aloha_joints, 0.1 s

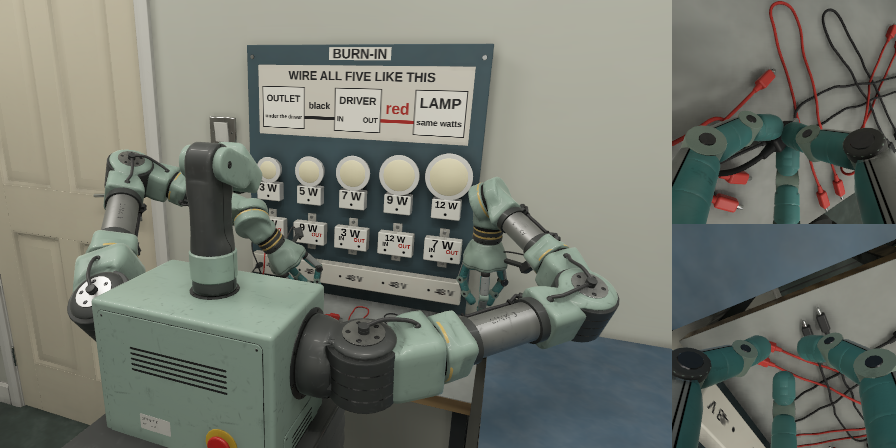R joints 97 55 -73 96 -141 138 42, 509 -350 133, 12 -1 -99, -60 80 -8, 24, tips 0 -20 147, 17 10 147, -17 10 147. L joints 124 35 -122 120 -99 37 10, 496 39 101, 34 -52 -78, 28 -74 61, 5, tips 0 7 143, 11 -3 145, -12 -3 145. Torso joints 197. Base. Camera -505 -367 583, 91 32 -28, 34 -94 2
[2.165, 0.610, -2.134, 2.094, -1.732, 0.647, 0.176, 0.03, 0.000, 0.007, 0.143, 0.011, -0.003, 0.145, -0.012, -0.003, 0.145, 1.699, 0.961, -1.270, 1.677, -2.459, 2.409, 0.728, 0.17, 0.000, -0.020, 0.147, 0.017, 0.010, 0.147, -0.017, 0.010, 0.147, 0.197, 0.000, 0.000, 0.000]

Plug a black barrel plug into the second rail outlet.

[2.283, 0.589, -2.195, 2.228, -2.085, 0.842, 0.614, 0.04, 0.000, -0.005, 0.135, -0.013, 0.007, 0.129, 0.012, 0.007, 0.129, 1.699, 0.960, -1.270, 1.677, -2.459, 2.409, 0.728, 0.17, 0.000, -0.020, 0.147, 0.017, 0.010, 0.147, -0.017, 0.010, 0.147, 0.197, 0.000, 0.000, 0.000]
